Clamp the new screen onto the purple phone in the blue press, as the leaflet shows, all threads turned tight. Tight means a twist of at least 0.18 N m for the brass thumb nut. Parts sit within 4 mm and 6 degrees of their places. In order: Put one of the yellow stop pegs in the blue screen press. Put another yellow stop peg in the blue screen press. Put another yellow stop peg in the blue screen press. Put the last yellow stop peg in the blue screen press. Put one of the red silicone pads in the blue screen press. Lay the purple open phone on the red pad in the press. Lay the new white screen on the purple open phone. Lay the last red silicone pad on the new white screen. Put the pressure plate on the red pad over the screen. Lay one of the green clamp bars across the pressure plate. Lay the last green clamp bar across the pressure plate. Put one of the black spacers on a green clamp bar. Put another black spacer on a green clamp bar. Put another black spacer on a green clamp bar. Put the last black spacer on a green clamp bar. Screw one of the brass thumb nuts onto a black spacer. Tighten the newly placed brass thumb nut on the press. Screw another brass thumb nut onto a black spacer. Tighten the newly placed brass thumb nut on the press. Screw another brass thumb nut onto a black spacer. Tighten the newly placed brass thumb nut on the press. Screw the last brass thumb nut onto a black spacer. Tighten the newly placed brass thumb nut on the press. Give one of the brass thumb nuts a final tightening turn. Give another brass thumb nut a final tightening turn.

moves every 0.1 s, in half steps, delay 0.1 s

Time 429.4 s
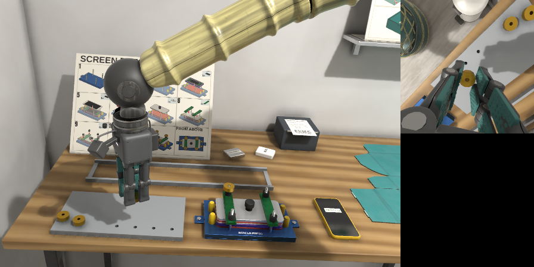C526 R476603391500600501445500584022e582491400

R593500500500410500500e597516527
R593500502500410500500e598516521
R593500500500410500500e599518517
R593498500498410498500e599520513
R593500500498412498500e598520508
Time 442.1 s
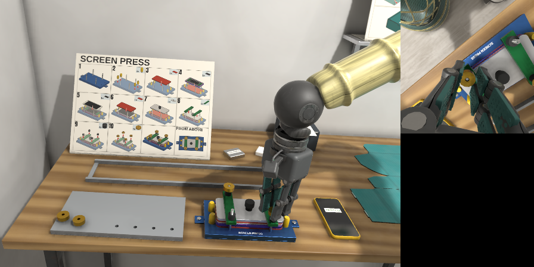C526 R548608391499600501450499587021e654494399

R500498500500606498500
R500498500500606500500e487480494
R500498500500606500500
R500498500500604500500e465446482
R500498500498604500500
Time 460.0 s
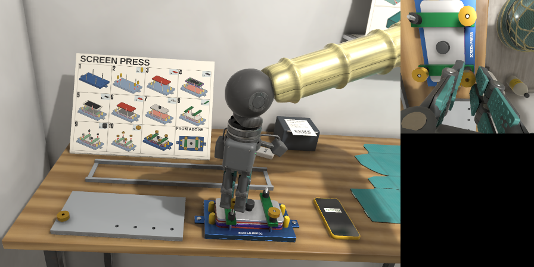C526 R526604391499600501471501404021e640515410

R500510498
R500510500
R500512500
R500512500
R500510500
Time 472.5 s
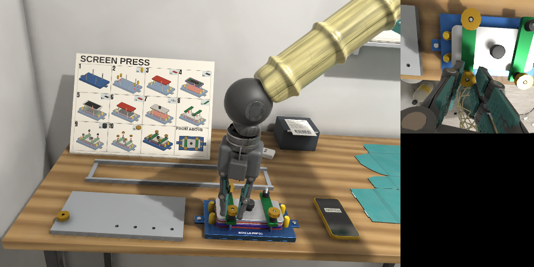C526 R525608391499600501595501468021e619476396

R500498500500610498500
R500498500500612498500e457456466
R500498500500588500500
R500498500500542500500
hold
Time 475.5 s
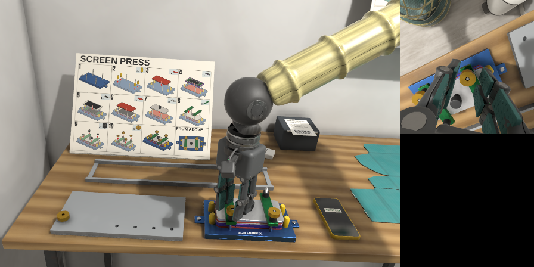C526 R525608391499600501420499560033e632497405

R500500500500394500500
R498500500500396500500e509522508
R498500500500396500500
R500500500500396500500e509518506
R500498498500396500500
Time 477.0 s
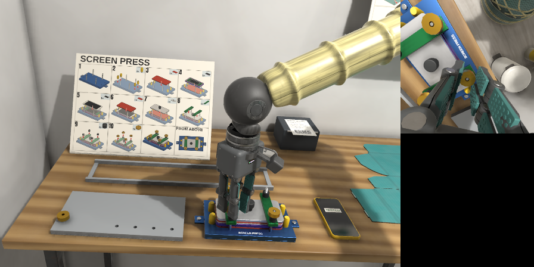C526 R525608391499600500421500439022e635504408

R500500500500606500500e493484495
R500500500500606500500e493482495
R500500500500606500500e491478492
R500500500500606498500e491480494
R500500500500604498500
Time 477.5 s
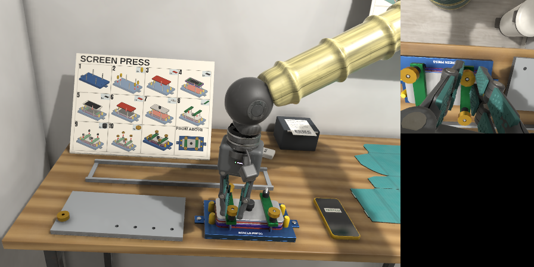C526 R525608391499600500405499532021e633499406

R500500500500604500500e489478492
R500500500500606500500e489480492
R500500500500606500500e487478492
R500500500500606500500e488476490
R500500500500606500500e486474489
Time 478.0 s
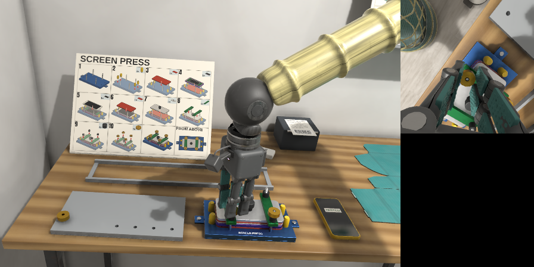C526 R525608391499600501473499596021e631493404

R500500500500606500500e484474489
R500500500500606498500
R500500500500604498500e482474489
R500500500500606500500
R500500500500606500500e480468485
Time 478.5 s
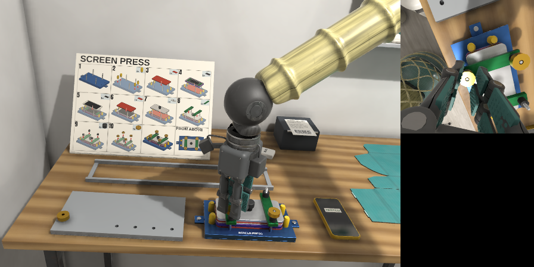C526 R525608391500600501565499576021e626486401

R500498500500604500500
R500498500500604500500e477464480
R500498500500608500500e475466480
R500498500500610500500e469462477
R500498500500610500500e466458474
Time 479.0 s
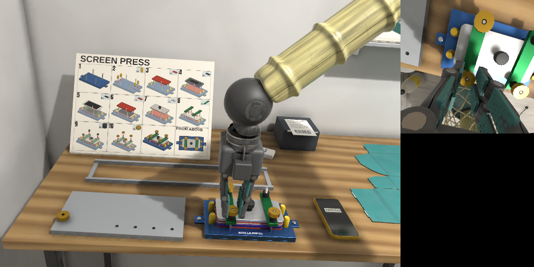C526 R525608391499600501599501487021e620477396

R500498500500610498500e461456469
R500498500500610498500e457454466
R500498500500610498500
R500498500500586500500e461462467
R500498500500542498500
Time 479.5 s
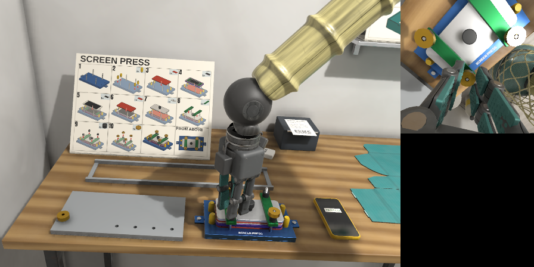C526 R525608391499600501541501409021e609465388

hold
R502498500500502500500
hold
hold
R500500500
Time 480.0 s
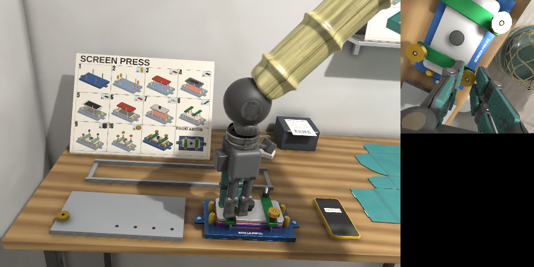C526 R525608391500600500522501402021e607463386

hold
hold
hold
R500500500500500500513
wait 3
R498494498
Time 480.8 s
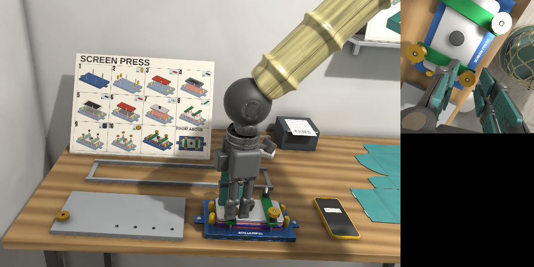C526 R525608391500600500522500402034e607463386

R496480499500498500500e490476478
R482466501502488500500e473464465
R447462499502464500500e462476473
R419468500500440500506
R404486504498422500500
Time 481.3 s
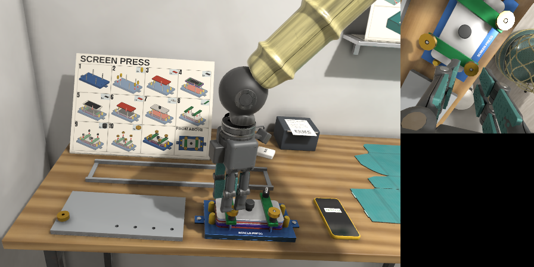C526 R520602391499600501534502406034e602458381

R400498505498410500500e462562546
R398502503500406502500e457570548
R396500501500406502500e454568543
R396500501500408502500e449568536
R396502503500408502500e444568529
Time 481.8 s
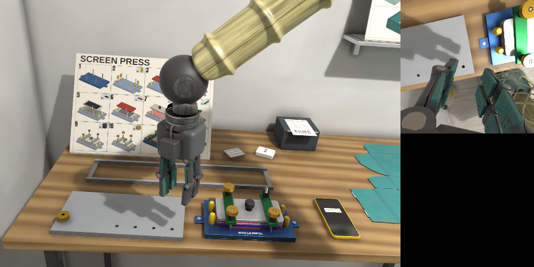C526 R494600392500600500591500460040e591473391

R396502503500406502500e441568525
R396500503500406502500e436566518
R396502501500406502500e435568513
R398502501499406504500e432566507
R398502503499406504500e429564500
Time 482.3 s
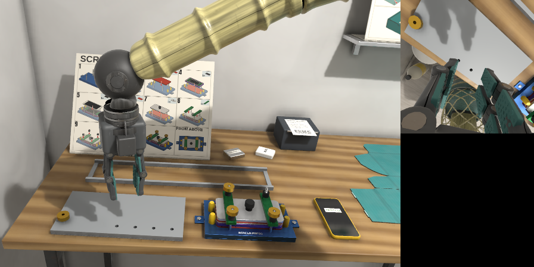C526 R466600393500600499590500544040e574492397

R398506501502406502500e424566493
R400516501502408502500e421570489
R411530501502416502500e427566486
R435544501502440502500e443560488
R459550501502466502500
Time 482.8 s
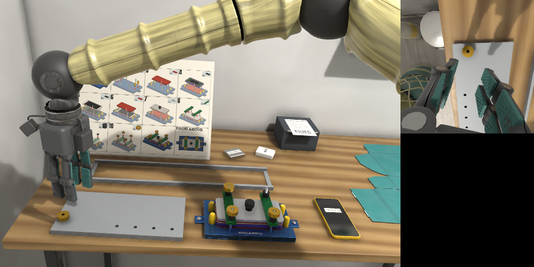C526 R439603393501600499527501596040e554510395

R480542501500486502500
R492530501502496502500
R498518500
hold
R502502500
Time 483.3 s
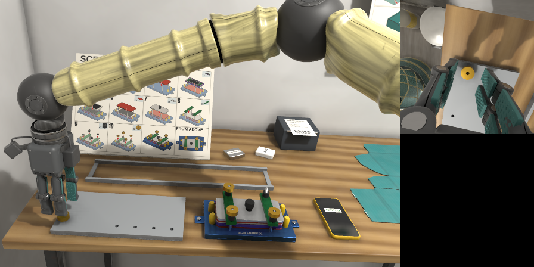C526 R433613394500600499511501599040e548518394

hold
hold
R502512500
R502522500
R502528498
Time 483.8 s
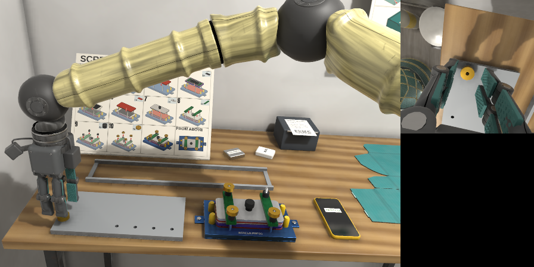C526 R434614394500600499511501599040e548518394

R500524500e497518504
R500518500
R500510500
hold
hold
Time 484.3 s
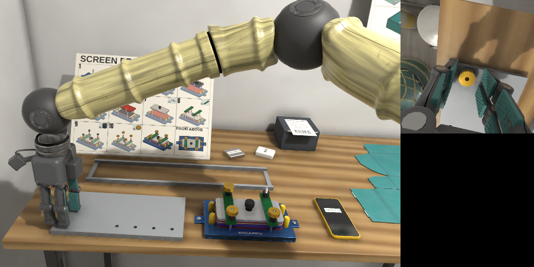C526 R434620394500600499511501599040e547522395

R500500500500500500476
hold
hold
hold
hold
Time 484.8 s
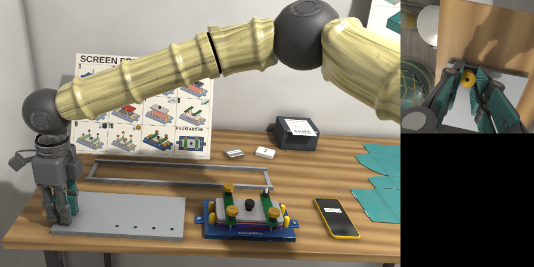C526 R434620394500600499511501599022e547522395

hold
R500484498500500500492
R506464499500498500500
R522436504500488500500e531464509
R543420507500474500500e556456520
R573432512498450500504e578462531
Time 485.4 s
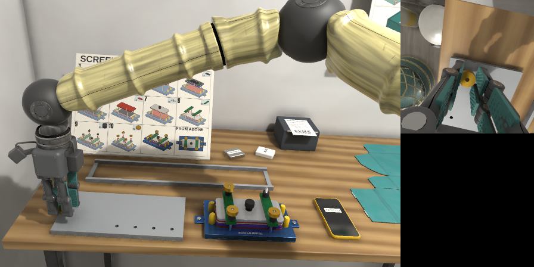C526 R436613394500600500508500600021e550517395

R595456516498428500500e597476541
R608482518498418500500e604492544
R612494519498416498500e607500540
R613500517498416498500e607506536
R613500517500416500500e610504531
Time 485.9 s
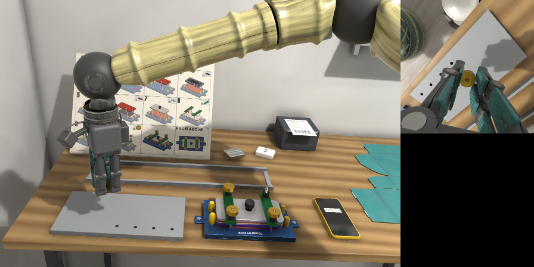C526 R460603398500600499448500585021e576511405

R612500519500416500500e611508527
R614500519498416500500e612508521
R615502517498416498500e613512517
R613500517498416498500e614514511
R613500517500414500500e615516505
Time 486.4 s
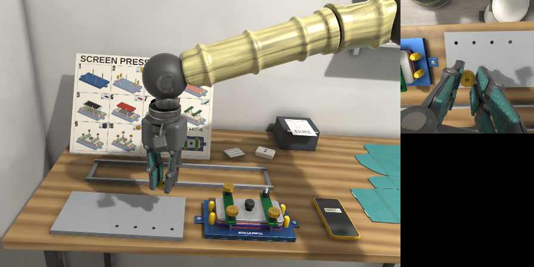C526 R491603403500600500403500524021e606513412

R613500517500414500500e618514500
R612500519500416500500e614518495
R612502519498416498500e615516489
R611502517498418498500e614516483
R607500516500422498500e611518478
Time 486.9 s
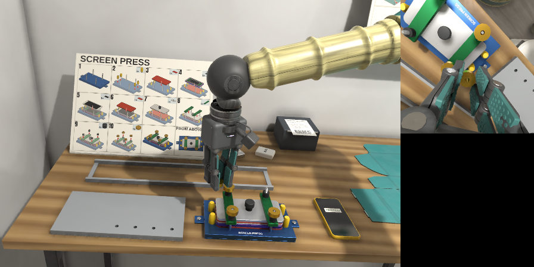C526 R521603408500600501414500448021e638517411

R595498514500432500500e597518476
R581500514498446500500e585516476
R559502510498468498500e560512482
R541504507500486498500
R522504502
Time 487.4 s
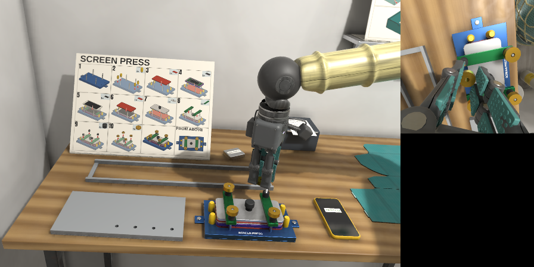C526 R545603411500600500454500411021e662522405

R508504499
hold
hold
hold
hold
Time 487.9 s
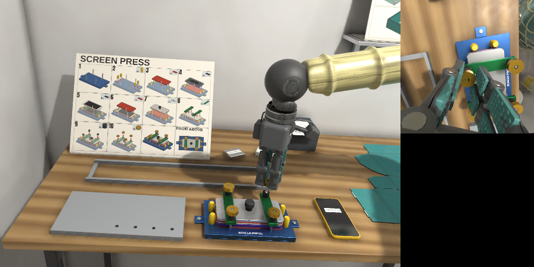C526 R548604412500600501456501410021e665522404

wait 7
R498500500
R498504500
R500508498
R500510498
R500510498
R498510500
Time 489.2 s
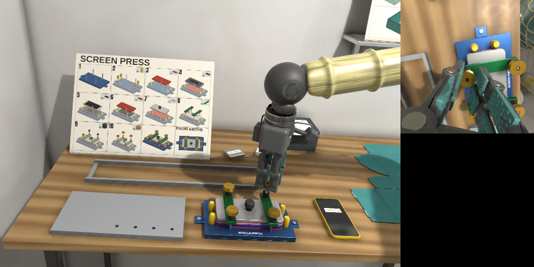C526 R548606412500600501456501410021e665523404

R498510500
R498510500
R500508498
R498504498
R498500500
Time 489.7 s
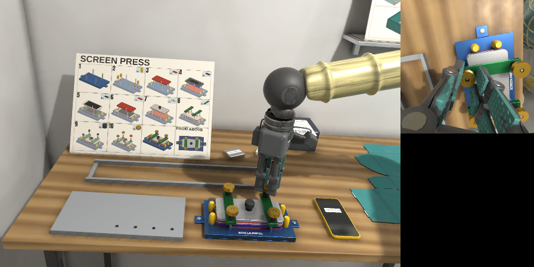C526 R548608412500600501456501410021e664523404

hold
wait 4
R498500498500544500500
R498500498500588500500e498496500
R498498498500604500500
R498498498502606500500e498496500
